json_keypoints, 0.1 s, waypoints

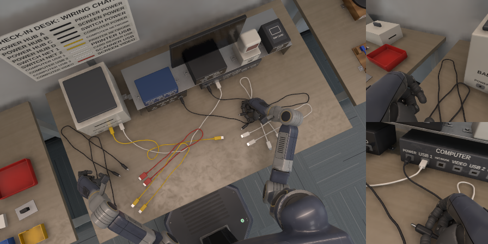R 436 -332 758, -4 47 -88, 99 -7 -8, 2, tips 18 34 107, 18 59 108, 7 44 75, -10 40 66, -21 39 59. L 457 331 873, 38 -29 -88, -61 -79 0, 13, tips 17 -27 107, 17 -67 108, 7 -43 74, -10 -40 66, -22 -39 59. Base. Camera 302 36 1996, 17 -8 -98, -42 -91 0
{"right": {"points": [440.4, -388.5, 864.2, 425.2, -331.4, 759.2, 447.1, -333.0, 757.5], "thumb": [17.8, 34.4, 106.9], "index": [18.4, 59.1, 108.2], "middle": [6.5, 43.9, 74.6], "ring": [-10.1, 40.1, 65.9], "little": [-21.3, 39.0, 59.4]}, "left": {"points": [411.7, 365.6, 979.0, 446.8, 317.8, 873.3, 467.0, 344.2, 873.3], "thumb": [17.0, -27.0, 106.5], "index": [17.2, -67.1, 108.1], "middle": [6.5, -43.3, 74.5], "ring": [-9.8, -39.9, 65.8], "little": [-21.6, -39.1, 59.4]}, "base": [0.0, 0.0, 0.000]}

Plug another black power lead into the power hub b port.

{"right": {"points": [439.0, -388.7, 863.8, 426.2, -331.3, 758.7, 446.1, -332.9, 757.3], "thumb": [19.8, 48.4, 97.9], "index": [21.4, 44.1, 99.2], "middle": [6.5, 43.9, 71.6], "ring": [-10.1, 40.1, 63.9], "little": [-21.3, 39.0, 57.4]}, "left": {"points": [412.2, 366.2, 978.6, 447.2, 318.1, 873.0, 467.5, 344.7, 872.9], "thumb": [17.3, -27.2, 106.8], "index": [16.6, -67.6, 108.2], "middle": [6.5, -43.3, 74.6], "ring": [-9.9, -40.1, 64.9], "little": [-21.5, -38.6, 59.5]}, "base": [0.4, -0.1, 0.001]}
